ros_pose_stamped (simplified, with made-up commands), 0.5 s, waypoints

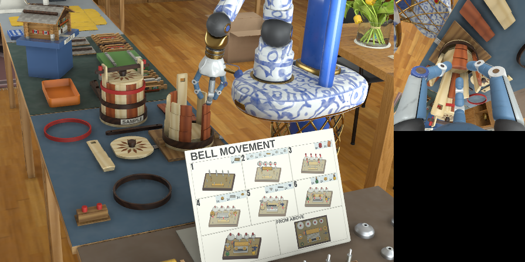R 386 73 194, 1 -12 -99, 100 1 1, 34, tips 0 -25 146, 22 12 146, -22 13 147. Base. Camera 1337 1449 899, -50 -75 -44, -84 53 4
pose: {position: {x: 0.3863, y: 0.0726, z: 0.1945}, orientation: {x: 0.704, y: 0.707, z: -0.041, w: 0.046}}
gripper: {position: 0.0344}
thumb: {thumb_x: 0.0000, thumb_y: -0.0252, thumb_z: 0.1463}
index: {index_x: 0.0217, index_y: 0.0122, index_z: 0.1461}
middle: {middle_x: -0.0219, middle_y: 0.0129, middle_z: 0.1465}
base: {forward: 0.0000, left: 0.0000, turn_left: 0.000}

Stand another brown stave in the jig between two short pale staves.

pose: {position: {x: 0.3876, y: 0.0697, z: 0.1660}, orientation: {x: 0.767, y: 0.641, z: -0.003, w: -0.002}}
gripper: {position: 0.0334}
thumb: {thumb_x: 0.0000, thumb_y: -0.0229, thumb_z: 0.1464}
index: {index_x: 0.0201, index_y: 0.0114, index_z: 0.1462}
middle: {middle_x: -0.0193, middle_y: 0.0114, middle_z: 0.1466}
base: {forward: 0.0002, left: -0.0001, turn_left: 0.000}
